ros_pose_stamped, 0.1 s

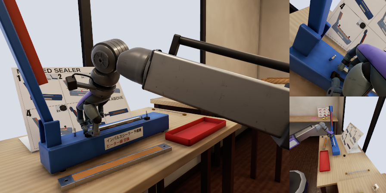R 743 326 70, 0 0 -100, 100 1 0, 2, tips 18 31 104, 19 64 105, 7 32 77, -8 29 70, -16 30 61. Base. Camera 275 528 236, 75 -65 -13, -66 -75 -4
pose: {position: {x: 0.7433, y: 0.3262, z: 0.0704}, orientation: {x: 0.705, y: 0.709, z: -0.002, w: 0.001}}
gripper: {position: 0.0023}
thumb: {thumb_x: 0.0181, thumb_y: 0.0306, thumb_z: 0.1042}
index: {index_x: 0.0186, index_y: 0.0637, index_z: 0.1052}
middle: {middle_x: 0.0068, middle_y: 0.0320, middle_z: 0.0772}
ring: {ring_x: -0.0079, ring_y: 0.0288, ring_z: 0.0703}
little: {little_x: -0.0163, little_y: 0.0304, little_z: 0.0608}
base: {forward: 0.0000, left: 0.0000, turn_left: 0.000}

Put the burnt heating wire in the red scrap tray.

pose: {position: {x: 0.7442, y: 0.3119, z: 0.0902}, orientation: {x: 0.708, y: 0.706, z: -0.002, w: 0.001}}
gripper: {position: 0.0034}
thumb: {thumb_x: 0.0180, thumb_y: 0.0307, thumb_z: 0.1042}
index: {index_x: 0.0187, index_y: 0.0647, index_z: 0.1049}
middle: {middle_x: 0.0068, middle_y: 0.0340, middle_z: 0.0831}
ring: {ring_x: -0.0079, ring_y: 0.0298, ring_z: 0.0733}
little: {little_x: -0.0173, little_y: 0.0314, little_z: 0.0668}
